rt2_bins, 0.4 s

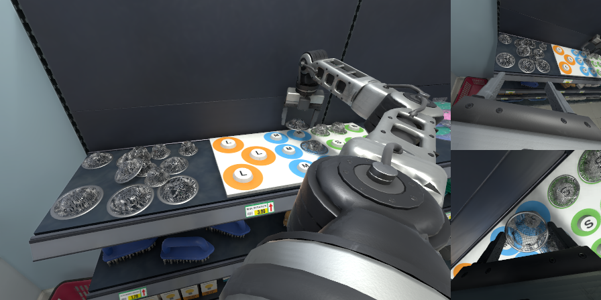R 196 -744 1087, 5 -16 -99, -96 -27 -1, 87. L 374 -5 1247, 38 -73 -57, -84 -53 12, 83. Base. Head -58 33. Camera 87 -76 1373, 45 -71 -54, -85 -53 0

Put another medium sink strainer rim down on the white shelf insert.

0 119 114 116 128 128 125 71 128 128 128 128 128 128 62 128 128 128 128 128
